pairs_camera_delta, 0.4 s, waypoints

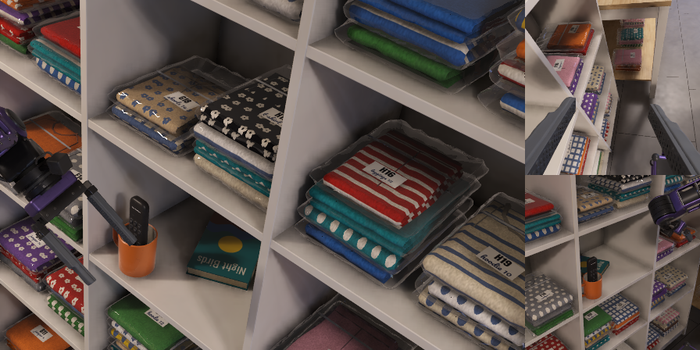R -234 124 1111, 64 76 15, -57 59 -57, 80. Camera 1094, 13 -80 -58

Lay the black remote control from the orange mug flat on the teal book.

position x=-17 y=+1 z=+81 rotation rx=-7.4 ry=-27.0 rz=-16.7
